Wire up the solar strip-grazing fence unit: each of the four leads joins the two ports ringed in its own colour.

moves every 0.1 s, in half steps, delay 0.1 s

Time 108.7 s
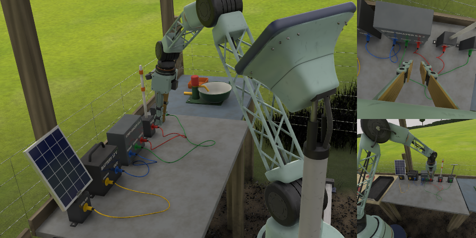C526 R464715689482598507533500594027e527571595

hold
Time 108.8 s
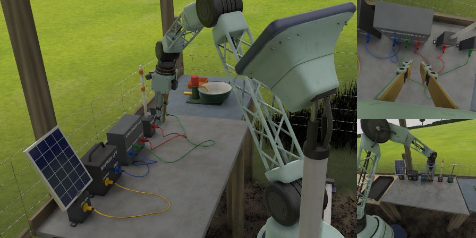C526 R464715689482598507533500594027e527571595

done
